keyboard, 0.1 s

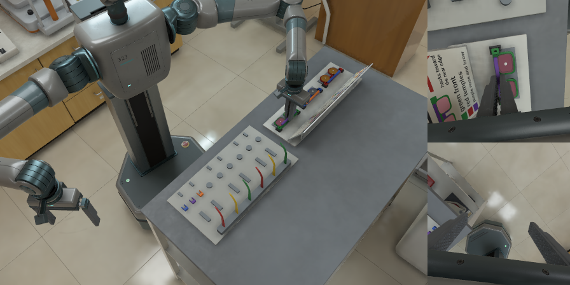R -490 1050 480, 0 100 0, -100 0 6, 128. L 231 1267 1021, -1 100 0, -72 -1 69, 6. Base. Camera 1316, -5 81 58, 100 7 0

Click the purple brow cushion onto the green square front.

L> x6
